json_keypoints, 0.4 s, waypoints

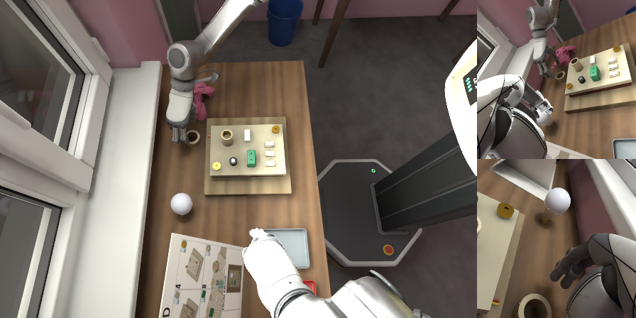R 756 -131 78, 0 0 -100, 34 94 0, 61, tips 12 12 134, 26 90 135, 7 90 135, -11 44 71. L 533 269 288, 0 0 -100, -50 86 0, 74, tips 9 10 133, 16 -112 134, 6 -47 80, -11 -43 71. Base. Camera 578 290 871, 2 -37 -93, -100 0 -3
{"right": {"points": [755.7, -131.4, 197.8, 742.1, -169.8, 77.9, 769.4, -93.1, 77.8], "thumb": [12.3, 12.1, 133.6], "index": [25.7, 89.8, 135.4], "middle": [6.7, 89.7, 135.0], "ring": [-10.7, 43.5, 71.4]}, "left": {"points": [533.0, 269.2, 407.7, 509.0, 309.7, 287.7, 556.4, 228.5, 287.7], "thumb": [8.7, 10.3, 132.9], "index": [16.4, -112.4, 134.2], "middle": [6.5, -47.3, 79.9], "ring": [-10.6, -43.4, 70.9]}, "base": [0.0, 0.0, 0.000]}

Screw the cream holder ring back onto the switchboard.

{"right": {"points": [756.1, -129.7, 143.3, 742.6, -168.0, 23.3, 769.8, -91.8, 23.3], "thumb": [12.0, 12.7, 133.6], "middle": [6.7, 89.3, 135.0], "ring": [-10.7, 43.5, 71.5]}, "left": {"points": [533.0, 269.2, 407.6, 509.2, 309.5, 287.7, 556.3, 228.8, 287.6], "thumb": [8.8, 9.8, 133.3], "index": [16.1, -112.4, 134.2], "middle": [6.3, -46.8, 79.9], "ring": [-10.6, -43.8, 70.6]}, "base": [0.1, 0.0, 0.000]}
